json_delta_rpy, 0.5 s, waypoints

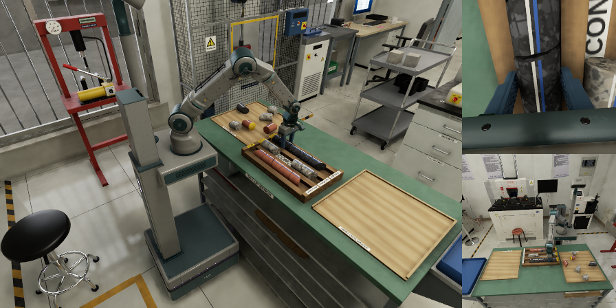R 545 -216 53, 0 0 -100, -100 -7 0, 49. Base. Camera -337 -1059 886, 42 68 -60, 84 -54 -1

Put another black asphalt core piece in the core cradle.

{"arm": {"position": {"x": 0.2, "y": -0.1, "z": -3.4}, "rotation": {"roll": 0.0, "pitch": 0.0, "yaw": -0.1}, "grip": 0.55}}
